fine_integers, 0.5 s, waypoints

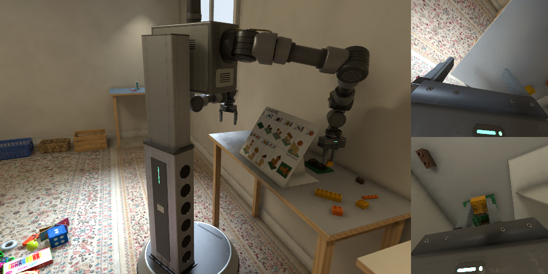R 407 -528 65, 0 0 -100, -81 59 0, 30. L 589 194 88, 0 0 -100, 0 -100 0, 110. Base. Camera -809 -823 551, 71 62 -32, 66 -75 1
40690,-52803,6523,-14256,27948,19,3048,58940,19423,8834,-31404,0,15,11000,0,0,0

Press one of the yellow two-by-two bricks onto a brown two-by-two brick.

43268,-49894,5631,-15516,27278,8,2062,58928,19436,8843,-31412,1,13,11000,1,0,4
